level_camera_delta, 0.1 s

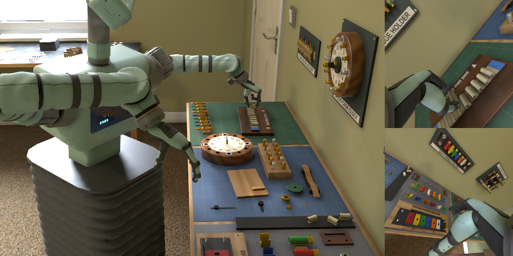R -36 478 806, 0 100 -1, 87 -1 -48, 81, tips 13 -10 103, 18 89 104, 3 90 105. L 252 678 1675, 0 100 -1, -99 0 11, 9, tips 13 -23 104, 13 -53 105, 5 -37 56. Base. Camera 753, 0 42 91, 100 1 0

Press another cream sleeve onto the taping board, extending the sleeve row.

R500500500 L499523513501491500491t500495499i501505499m500500501 B500500500
